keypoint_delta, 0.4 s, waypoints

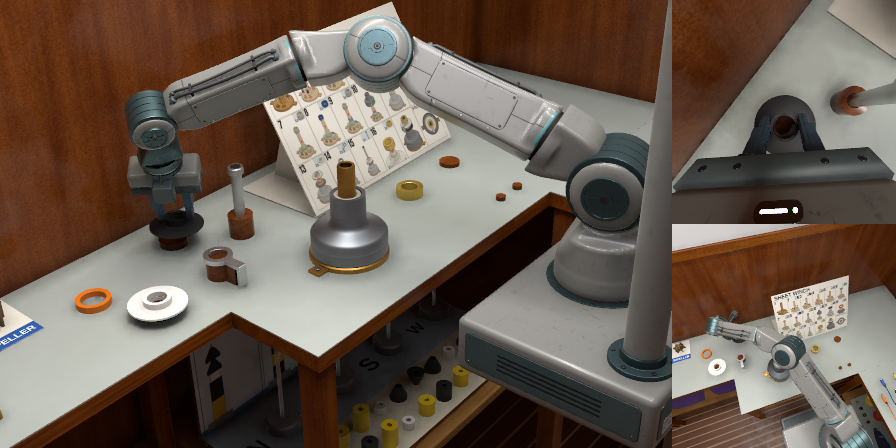R -302 741 1391, -1 91 41, 100 1 2, 38. Base. Camera 806, -2 49 87, 100 4 0

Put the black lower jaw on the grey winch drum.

R577438462503501496483501502 B500500500
